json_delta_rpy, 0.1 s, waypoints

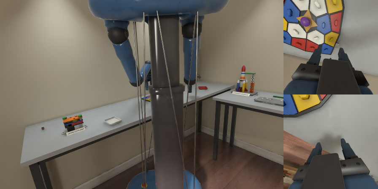R 524 -393 67, 0 0 -100, 96 -27 0, 66. L 539 -4 123, 1 0 -100, -62 79 -1, 56. Base. Camera -838 179 445, 96 -7 -26, -10 -99 -8

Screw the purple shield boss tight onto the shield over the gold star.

{"right": {"position": {"x": 0.4, "y": -0.7, "z": -0.6}, "rotation": {"roll": -0.3, "pitch": 0.3, "yaw": 0.5}}, "left": {"position": {"x": -2.1, "y": 15.6, "z": 6.7}, "rotation": {"roll": 0.0, "pitch": -0.7, "yaw": -0.1}}, "base": {"forward": 0.0, "left": 0.2, "turn_left": 0.0}}
